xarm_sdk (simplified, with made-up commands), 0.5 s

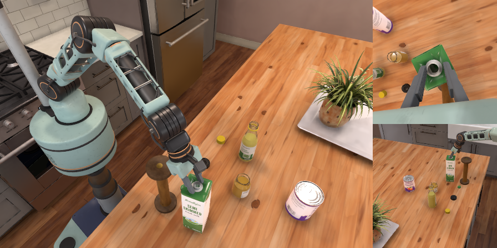R 37 -753 245, 1 -42 -91, -100 -3 0, 33. Camera -242 -965 858, 53 47 -71, 65 -76 -2
arm.set_servo_cartesian([37.4, -753.2, 244.9, 180.0, -25.0, -88.4])
arm.set_gripper_position(346)

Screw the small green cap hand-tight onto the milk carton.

arm.set_servo_cartesian([97.8, -757.4, 283.5, 182.9, -20.1, -106.5])
arm.set_gripper_position(399)
